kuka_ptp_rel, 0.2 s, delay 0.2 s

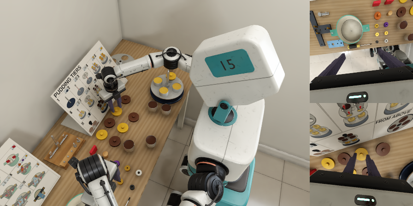R joints 92 10 -100 53 -82 84 -113, 593 -94 45, 0 -1 -100, -43 -90 1, 36. L joints 130 75 -98 110 112 -115 40, 346 379 262, 0 0 -100, 0 -100 0, 128. Torso joints 300. Base. Camera 110 541 1123, 22 -55 -80, -92 -38 1

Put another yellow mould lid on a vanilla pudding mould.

R: PTP_REL {A1 -0.97, A2 -0.11, A3 -0.29, A4 -0.23, A5 -0.46, A6 -0.94, A7 -0.06}
L: PTP_REL {A1 0.02, A2 0.05, A3 0.02, A4 0.05, A5 0.01, A6 -0.02, A7 0.02}
